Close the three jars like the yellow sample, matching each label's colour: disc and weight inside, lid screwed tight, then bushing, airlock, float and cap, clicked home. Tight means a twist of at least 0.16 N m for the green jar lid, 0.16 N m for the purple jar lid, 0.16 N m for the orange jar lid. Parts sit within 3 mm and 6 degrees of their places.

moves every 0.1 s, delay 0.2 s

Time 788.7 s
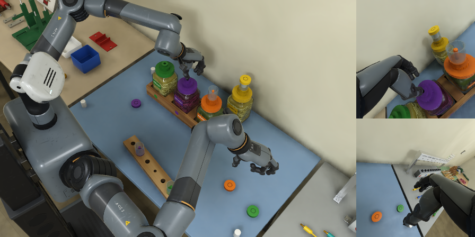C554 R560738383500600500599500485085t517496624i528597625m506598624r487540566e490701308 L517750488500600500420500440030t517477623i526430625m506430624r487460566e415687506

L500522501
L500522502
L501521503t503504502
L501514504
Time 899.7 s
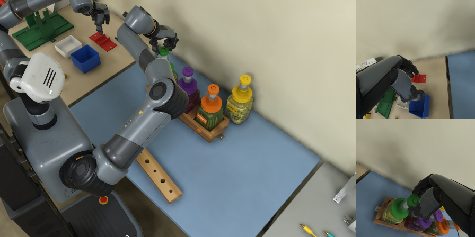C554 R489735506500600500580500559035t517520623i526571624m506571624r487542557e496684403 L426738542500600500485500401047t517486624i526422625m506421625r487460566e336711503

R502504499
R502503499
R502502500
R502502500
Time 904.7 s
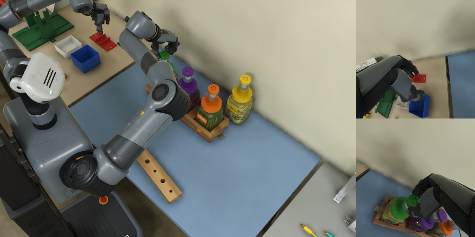C554 R490739505500600500580500560036t517520623i526572624m506572625r487540565e498686403 L426738542500600500485500401047t517486624i526422625m506421625r487460566e336711502

R501499500r500500497
Rr500500497
hold
Rr500501497
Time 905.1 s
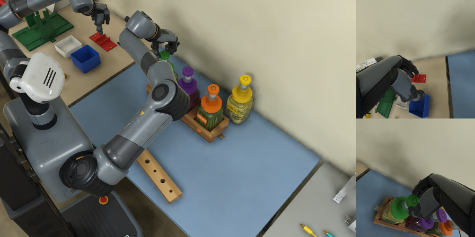C554 R490738505500600500580500560035t517520623i526572625m506572624r487540561e498686403 L426738542500600500485500401047t517486624i526422625m506421625r487460566e336711502

Rt500506499i500497499
Rt500502500i500499500m500499500r500500501
Rt500499500i500501500m500501500
Rt500499500i500502500m500502500
Rt500498500i500502500m500502500
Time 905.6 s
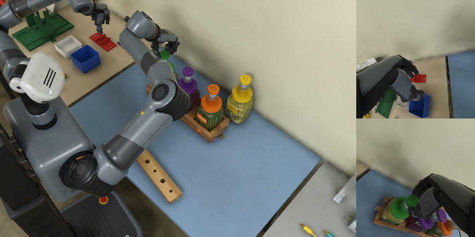C554 R490738505500600500580500560036t517520623i526572625m506572624r487541558e498686403 L426738542500600500485500401047t517486624i526422625m506421625r487460566e336711502

Rt500498500i500503500m500503500
R500498500t500496500i501505500m500505500r500500501
R499492499r500500504
R498485496t500499500i500502500m500502500r500500505
R495481485t500498500i500502500m500502500r500500504e500487487
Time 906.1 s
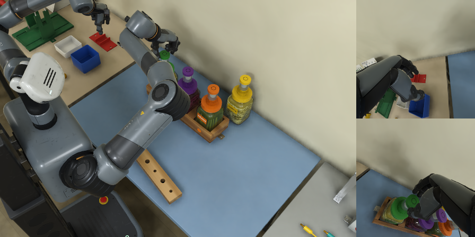C554 R490738505500600500580500560043t516517623i526576625m506576625r487541560e497685403 L426738542500600500485500401047t517486624i526422625m506421625r487460566e336711503

R491481473r500500503
R489486461
R487492454
R486497453
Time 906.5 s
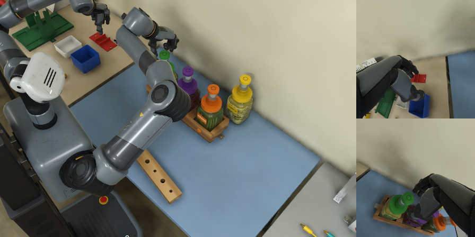C554 R488731499500600500580500560049t516514623i527580625m506580625r487540566e498681397 L426738542500600500485500401047t517486624i526422625m506421625r487460566e336711503

R486502456e507492468
R489504466
R493505477
R496504489
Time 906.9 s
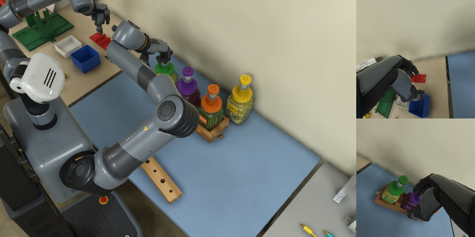C554 R482729480500600501580499560050t516513623i527580625m506580625r487540566e503677382 L426738542500600500485500401047t517486624i526422625m506421625r487460566e336711503

R499502497
hold
hold
hold
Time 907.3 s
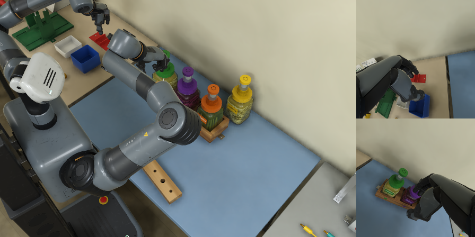C554 R480731473500600500580500560050t516513623i527580625m506580625r487540566e504677377 L426738542500600500485500401047t517486624i526422625m506421625r487460566e336711502

hold
hold
hold
hold
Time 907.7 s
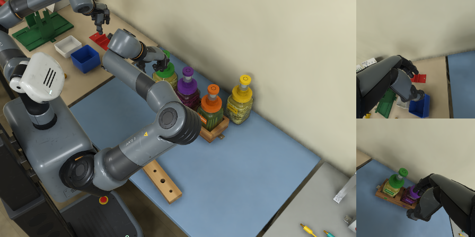C554 R480731473500600500580500560050t516513623i527580625m506580625r487540566e504677377 L426738542500600500485500401047t517486624i526422625m506421625r487460566e336711502

hold
hold
hold
hold
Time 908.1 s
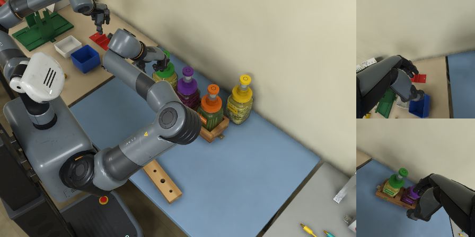C554 R480731473500600500580500560050t516513623i527580625m506580625r487540566e504677377 L426738542500600500485500401047t517486624i526422625m506421625r487460566e336711502

done
